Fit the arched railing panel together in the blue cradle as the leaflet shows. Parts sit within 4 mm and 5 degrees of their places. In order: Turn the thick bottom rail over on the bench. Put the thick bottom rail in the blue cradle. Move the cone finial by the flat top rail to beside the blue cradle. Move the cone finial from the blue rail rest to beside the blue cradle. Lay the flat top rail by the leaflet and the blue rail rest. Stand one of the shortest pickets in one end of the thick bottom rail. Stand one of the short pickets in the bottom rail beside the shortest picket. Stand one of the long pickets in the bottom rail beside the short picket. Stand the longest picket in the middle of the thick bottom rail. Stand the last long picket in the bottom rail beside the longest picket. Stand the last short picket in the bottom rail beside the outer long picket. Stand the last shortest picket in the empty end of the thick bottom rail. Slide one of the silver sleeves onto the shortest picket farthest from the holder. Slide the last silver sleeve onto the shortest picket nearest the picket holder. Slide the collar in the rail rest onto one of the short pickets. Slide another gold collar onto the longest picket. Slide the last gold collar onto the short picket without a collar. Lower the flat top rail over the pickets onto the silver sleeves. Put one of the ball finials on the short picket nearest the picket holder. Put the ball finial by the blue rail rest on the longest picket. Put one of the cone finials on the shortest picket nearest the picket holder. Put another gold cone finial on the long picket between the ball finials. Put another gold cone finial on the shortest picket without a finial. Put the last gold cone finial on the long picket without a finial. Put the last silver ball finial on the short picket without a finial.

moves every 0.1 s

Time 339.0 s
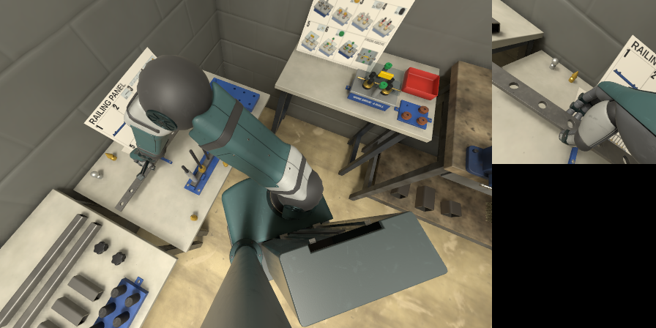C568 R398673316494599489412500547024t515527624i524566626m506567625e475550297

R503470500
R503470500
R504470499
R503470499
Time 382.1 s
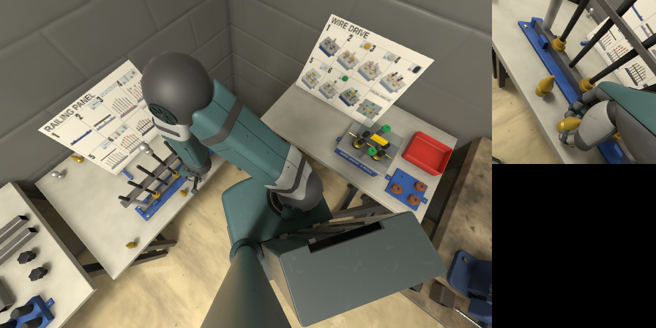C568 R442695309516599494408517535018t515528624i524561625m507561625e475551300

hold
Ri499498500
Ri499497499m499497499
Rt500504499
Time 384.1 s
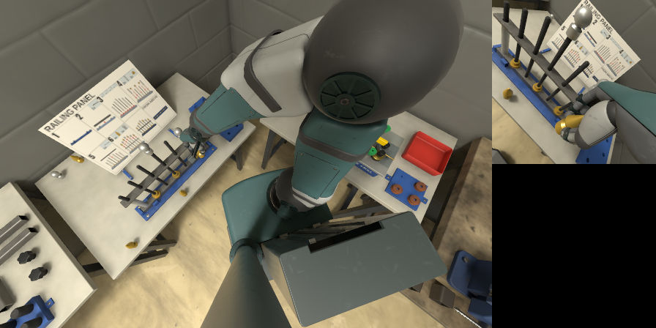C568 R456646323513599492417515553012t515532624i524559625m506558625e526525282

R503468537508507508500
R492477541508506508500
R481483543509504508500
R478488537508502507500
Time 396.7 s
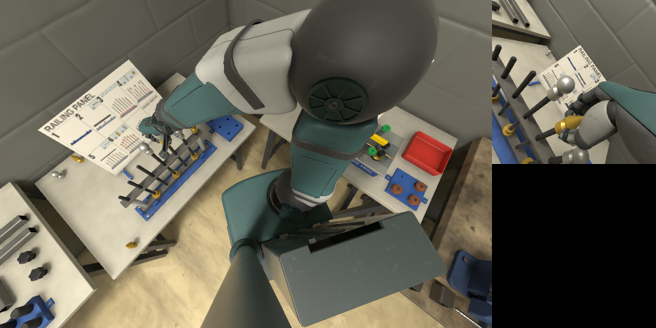C568 R430633324497600509406494534022t515527624i524564625m506564626e521526284

Rt500490500m500513500
Ri500506500m500506500
Rt500499500
hold
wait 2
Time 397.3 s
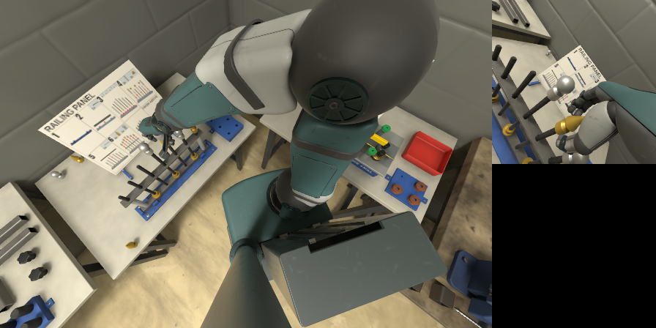C568 R430633324497600509406494534044t515517624i524576625m506577625e521526284

R501487499t500495500i500506500m500505500
R501472497500499500500
R500459494
R498457490500498500500m500502500
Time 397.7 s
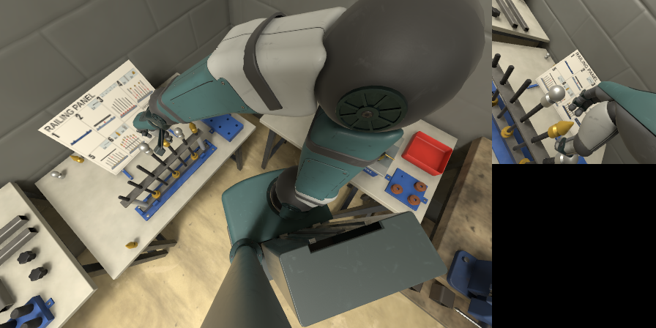C568 R430623323497599509406494534053t515513624i524581625m506581625e527525281

R489466479499495500500t500499500
R481480468499492500500
R474496459499490500500
R472509455498489500500
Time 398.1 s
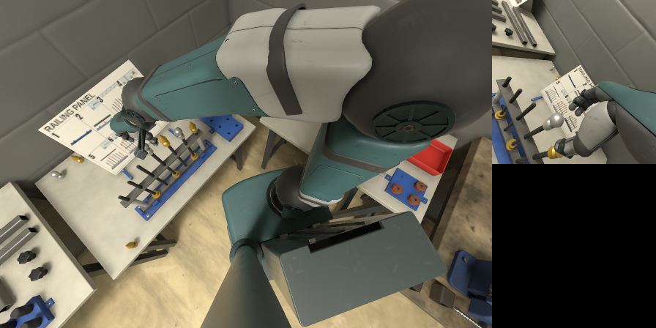C568 R423614312496600508403494524055t515512624i524582625m506582625e530525279

R472521453498490500500
R474528454498490501500
R477533456498491500500
R479536457498491500500
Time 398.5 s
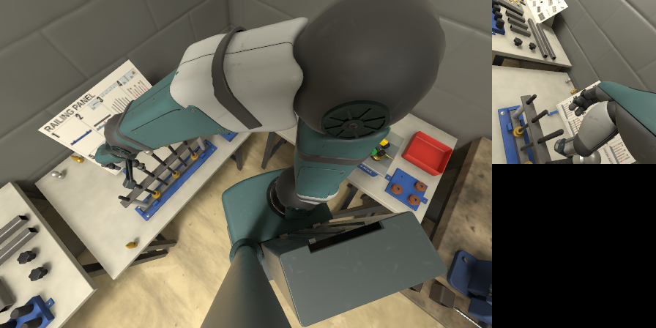C568 R413624295495600505401495510055t515512624i524582625m506582625e519526280

R480537458498492500500
R480538458498492500500
R480537457498492500500
R479536457499492500500
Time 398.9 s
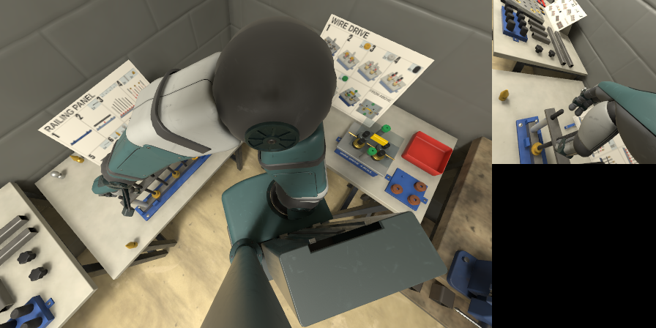C568 R405639278496600503400496499055t515512624i524582625m506582625e503530279

R479535457499492499500
R479535457498493499500
R479535457498493499500
R479536457499493499500
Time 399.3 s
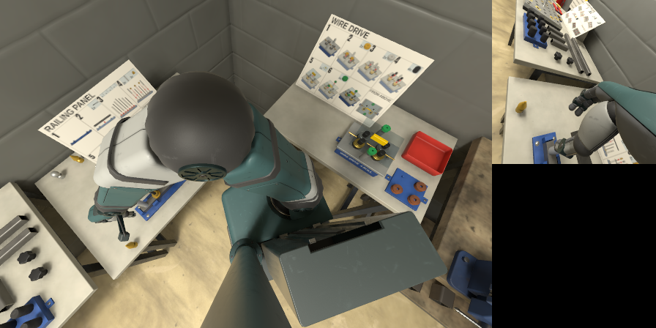C568 R397653262498600501401498489055t515512624i524582625m506582625e488538274

R480537459499493500500
R481538460499494500500
R482541462499495499500
R484542466499496499500
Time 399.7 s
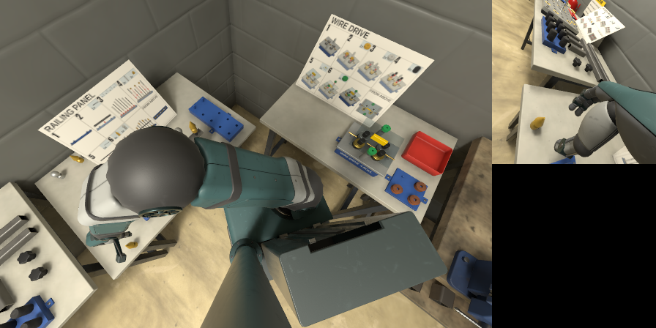C568 R388668246500600501402500480055t515512624i524582625m506582625e474550267

R489539476499497500500
R494532486
R498519494
hold
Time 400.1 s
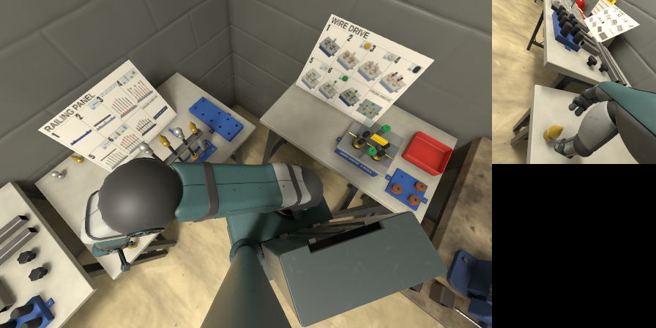C568 R385681239500600500403500477055t515512624i524582625m506582625e466559262

hold
hold
R500508501t500505500i500495500m500495500
R500516501
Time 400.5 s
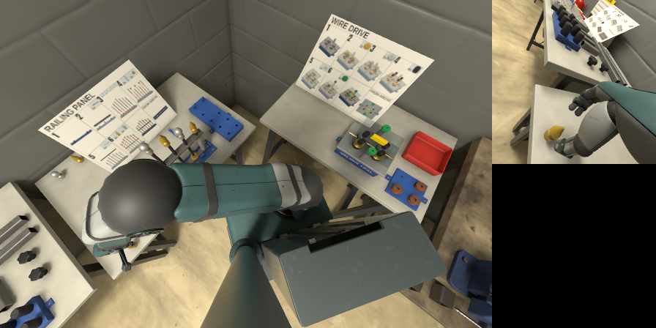C568 R385682239500600500403500477053t515513624i524581625m506581625e466560262

R500525501t500505500i500495500m500495500
R500528501t500504500i500495500m500495500
R501526501t500504500i500495500m500495500
R501520501t500504500i500495500m500495500
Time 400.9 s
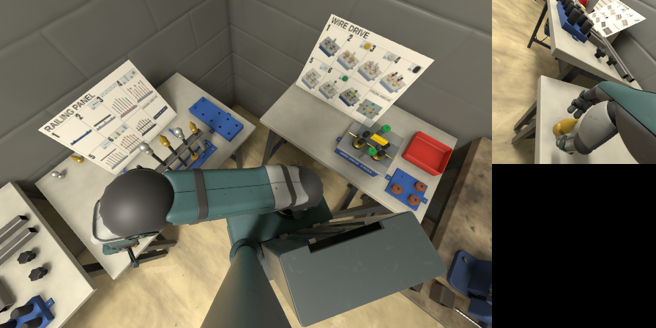C568 R385692240500600500403500477041t515518624i524574625m506574625e461567261

R500510500t500504500i500495500m500495500
Rt500504500i500495500m500495500
Rt500504500i500495500m500495500
Rt500505500i500495500m500495500
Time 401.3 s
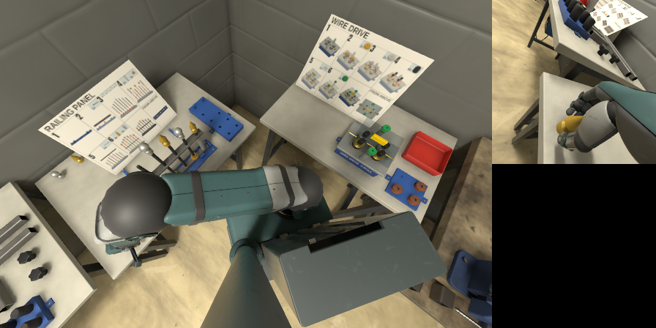C568 R385695240500600500403500477031t515522625i524569625m506569625e460569261

Rt500505500i500495500m500495500
Rt500505500i500495500m500495500
Rt500505500i500495500m500495500
Rt500505500i500495500m500495500
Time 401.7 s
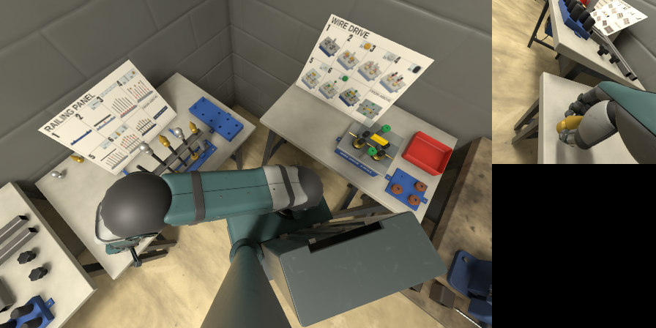C568 R385695240500600500403500477018t515529625i524562626m506562625e460569261

Rt500505500i500494500m500495500
Rt500501500i500494500m500499500
Rt500504499i499498499m500498499
Rt501509497i499498498m500497498
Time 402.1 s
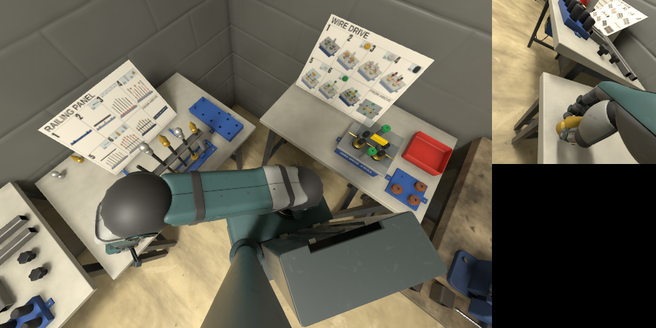C568 R385695240500600500403500477014t515529625i525558626m506560626e460569261

R500499500
R500491500i499497499
R500481501t500506499m500496498
R501473505500501500500t500505499i499496499
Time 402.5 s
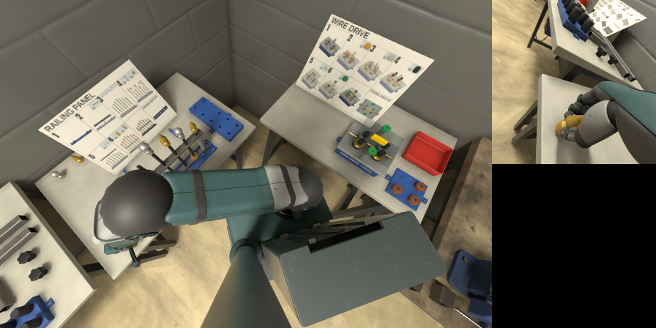C568 R385693240500600500403500477012t516533624i524560625m507560626e462566261

R501468511500502500500t500506499m499495498
R501462517500503501500t500508498i499495499
R501456522500504502500t501509497i499495498
R502453526500505502500m500494497
